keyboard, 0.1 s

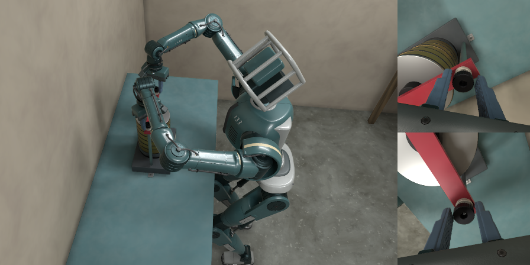R -139 1039 1207, 0 100 0, -94 0 33, 33. L -154 1040 983, 0 100 0, -72 0 -69, 35. Base. Camera 1353, 4 74 67, 100 -5 0

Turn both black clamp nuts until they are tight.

R> z4 L> z3
